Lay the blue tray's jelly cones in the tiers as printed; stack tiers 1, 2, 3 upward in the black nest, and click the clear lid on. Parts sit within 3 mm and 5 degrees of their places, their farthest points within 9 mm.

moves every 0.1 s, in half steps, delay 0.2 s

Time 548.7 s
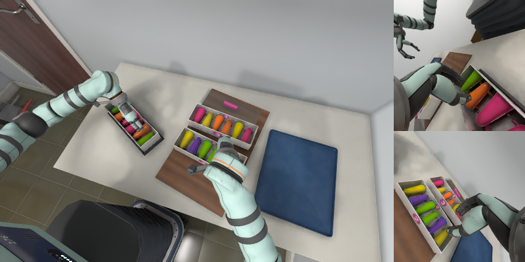C565 R510637295500600500525500597038t513514605i518565605m503565606e527624208 L427665337505600495434508575032t513483604i518438605m504438605e350630321

L497502499
L497508499
L497516499
L497522499501500502500
L497526499
L497528499
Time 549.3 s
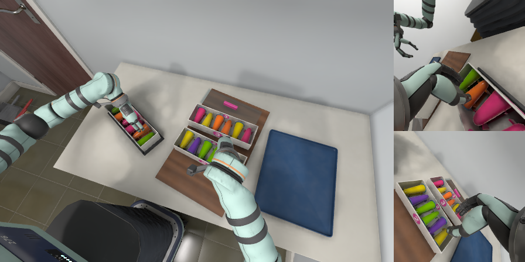C565 R510637295500600500525500597038t513514605i518565605m503565606e527624208 L427669337505600495434507575032t513483604i518438605m504438605e350631320

L499526498
L499522498
L499518498
L500516496
L500510496
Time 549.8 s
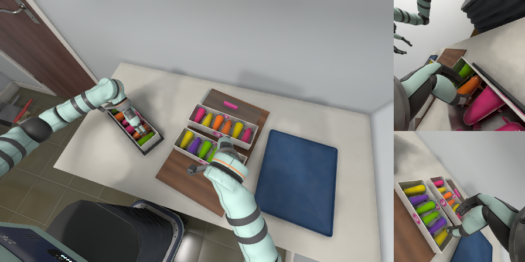C565 R510637295500600500525500597038t513514605i518565605m503565606e527624208 L427677337505600495434507575032t513483604i518438605m504438605e351635318

L499504498
hold
L497498499
hold
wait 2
L499498498t500495500i500505500m500504500
